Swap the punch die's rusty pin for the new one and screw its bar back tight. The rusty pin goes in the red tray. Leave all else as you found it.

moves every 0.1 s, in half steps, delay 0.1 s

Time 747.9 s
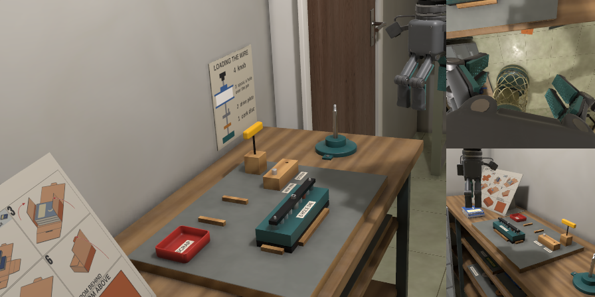C521 R590578498500600500579500562112e703478493

hold
B504500503
B513500512
B526501524
R492504503 B538501536
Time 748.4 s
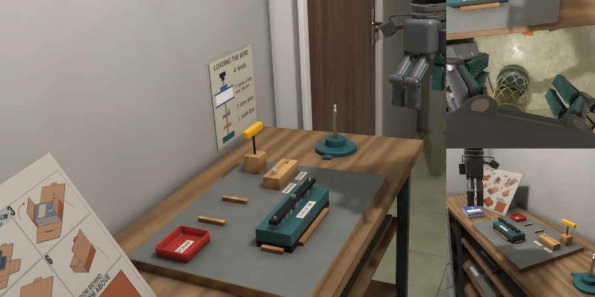C521 R585578497500600500577500564112e700478495

R492504501 B548502543
B555503551
R498500498 B560503555
B563503556
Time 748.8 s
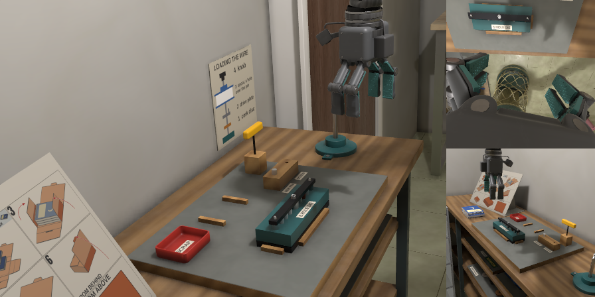C521 R555578496500600500567500574112e672478509

B562503556
B558503554
B552502547
B542502538
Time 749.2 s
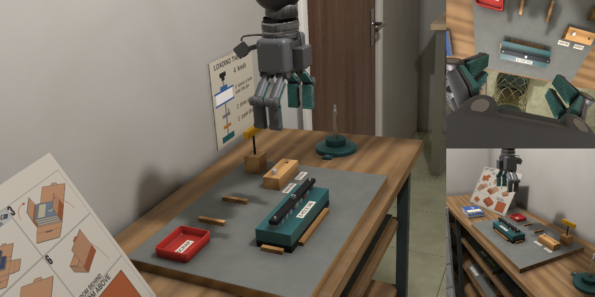C521 R520578490501600500554500584112e632478522

B531501528
B519501516
R506496501
hold
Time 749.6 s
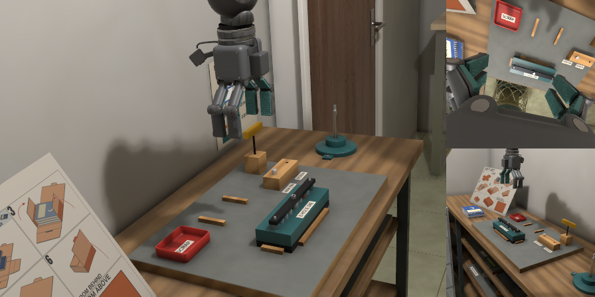C521 R505578486501600500548499588112e611478526

hold
hold
hold
hold
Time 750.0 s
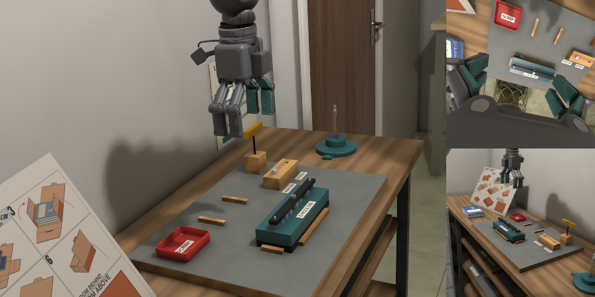C521 R505578486500600500548500588112e611478527

hold
hold
hold
R501502520
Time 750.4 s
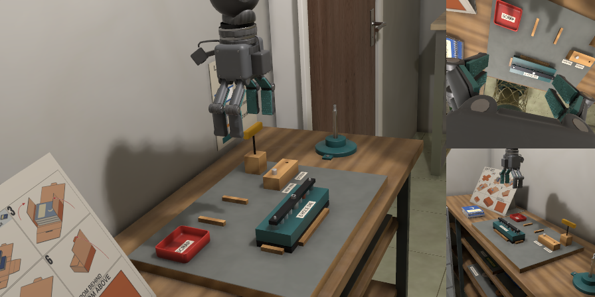C521 R505578486500600500548500588112e611478527

R503506544
R503510570
R502512587e516516550
R503512597e519520556
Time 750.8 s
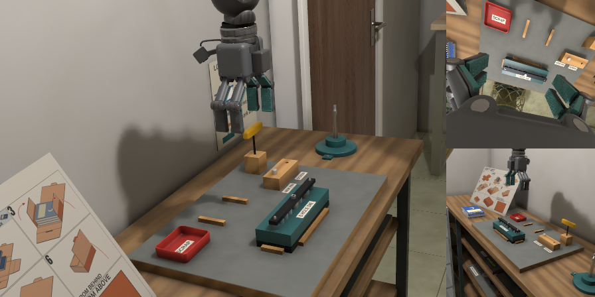C521 R506580498500600500548500588112e613479531

R504514601e521520553
R504514601e520520549
R504514599e520522547
R504514601e520522547
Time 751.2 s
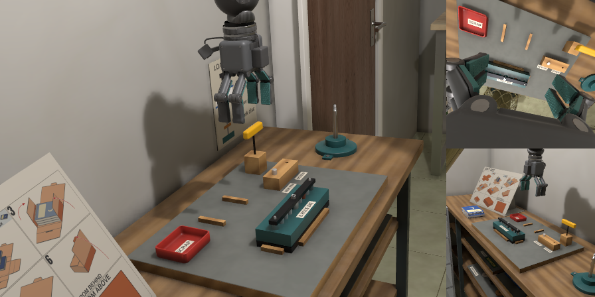C521 R507583519500600500548500588112e617484543

R504514601e517524546
R504514601e517524544
R504514599e515524540
R504514599e515526540
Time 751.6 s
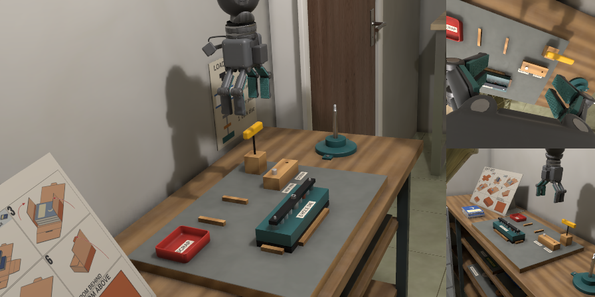C521 R508586542500600500548500588112e621490554

R504514599e514526538
R504518590e510526535
R504524574
R501530544
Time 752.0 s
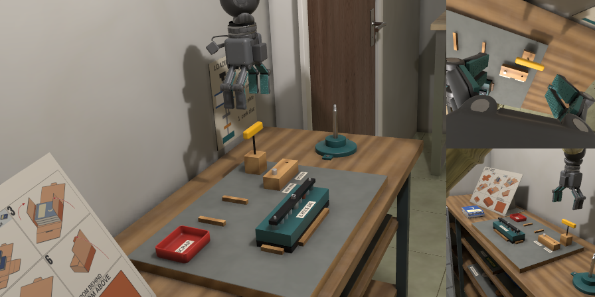C521 R509590562500600499548500588112e624496563

R499530516
R500520502
hold
hold
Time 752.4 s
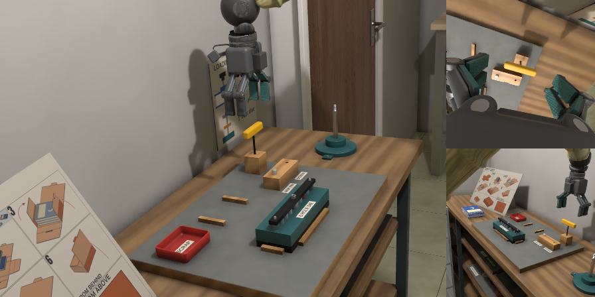C521 R509595566501600500548500588112e623499565

hold
R502520498500502500492
R504542497
R504554499e494516513
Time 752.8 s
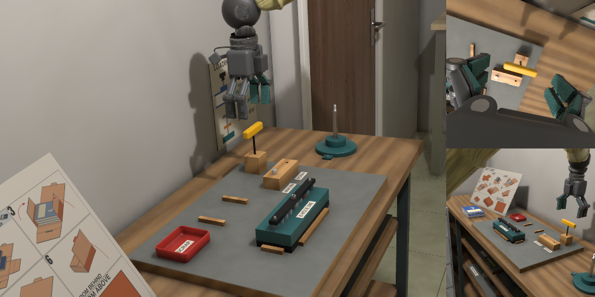C521 R509598566500600500549500587105e623499565

R504552499500500502500e494518515
R504546499
R502534498
R500518498
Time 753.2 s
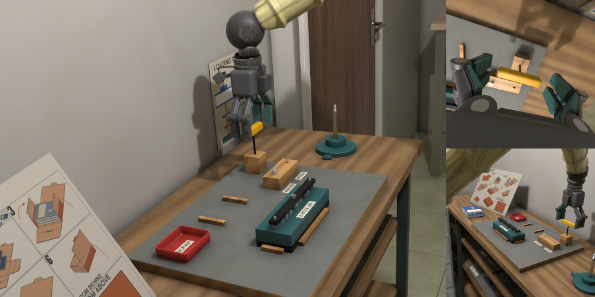C521 R510609566500600500549500587104e621502568

hold
hold
R500500498500500500460
R500500498500500500460
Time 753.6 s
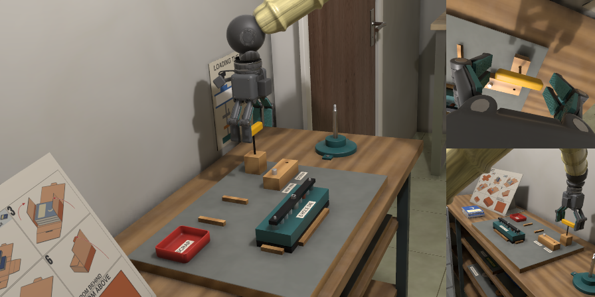C521 R510610566500600500549500587104e620503568

R500500498500500500460
R500498500500500500460
R500500500500500500490
R500500500500500500490
R500500498500500500490
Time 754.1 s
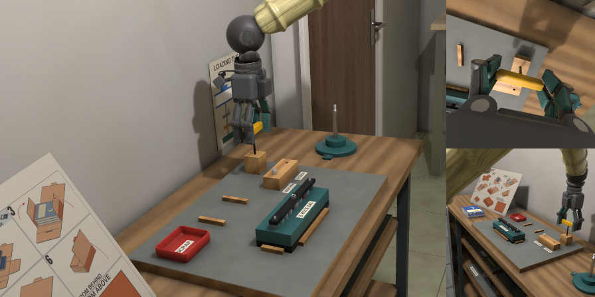C521 R510610566500600500549500587079e620503568

hold
hold
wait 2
R502476500
R502452500
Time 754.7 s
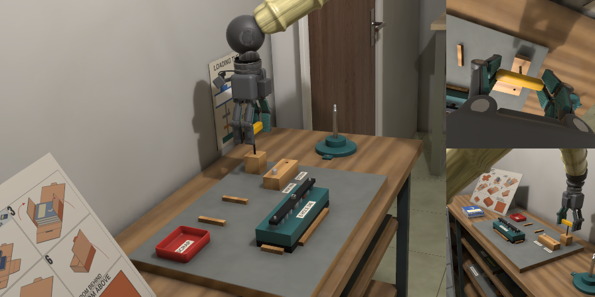C521 R510610566500600500549500587079e620503568

R500432498e519484493
R500428498e519484493
R500436500e515484490
R500450498e511486490
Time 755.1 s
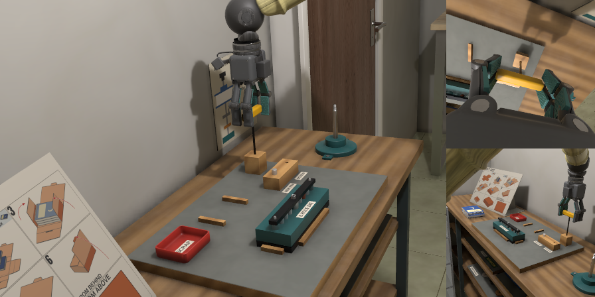C521 R510597566499600500549500587079e624499566

R500472498e505494495
hold
hold
hold
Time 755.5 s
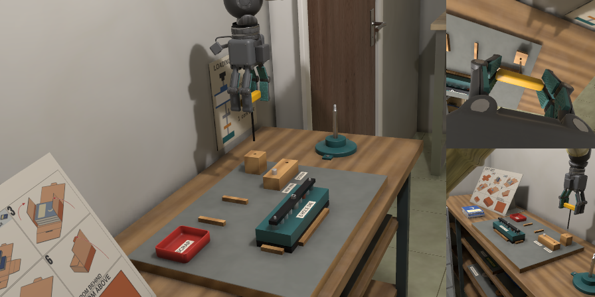C521 R510591566500600500549500587079e626497565

R505494479500508500500
R509490456500518500500
R514486433500528500500
R517486416500536500500e505458453
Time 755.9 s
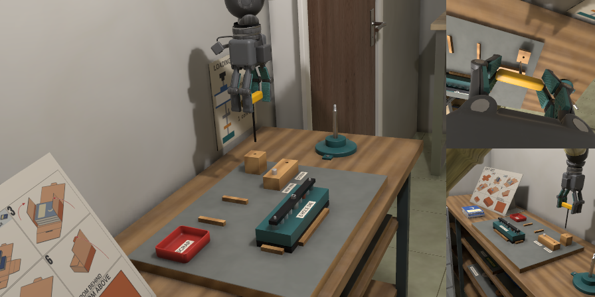C521 R511590562500600500554500584079e626495562

R520484408500538498500e505454444
R521484403500540498500e504452437
R521484401498542500500e505454432
R521486401498542500500e505454430
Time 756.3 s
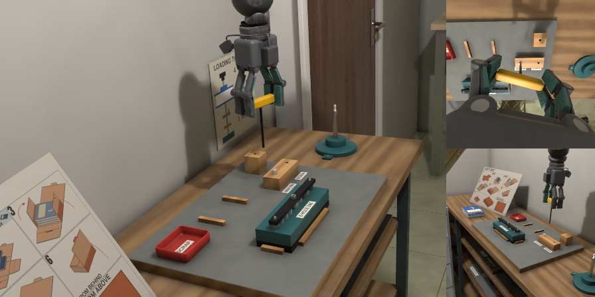C521 R515587543500600501576499565079e627485550

R521490401498540500500e504456426
R521492401498540500500e502460423
R521494401498542500500e503462418
R521494403500542498500e503464417
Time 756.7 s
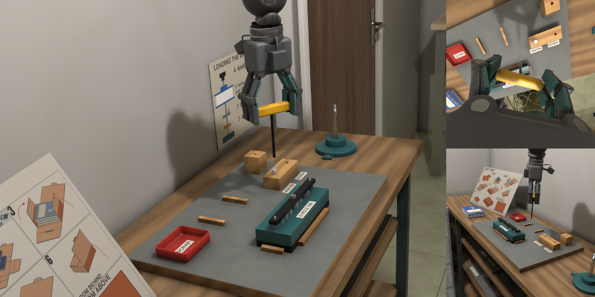C521 R520585521499600500592500538079e628475533

R520496408500540498500
R517498414498536500500
R514502435498526500500
R510504460498516500500
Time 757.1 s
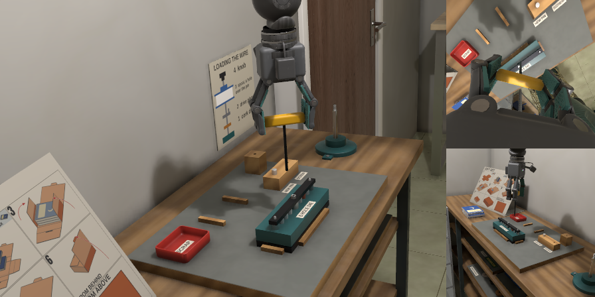C521 R524584501500600501600500509079e629467514

R503504481498508500500
hold
hold
hold
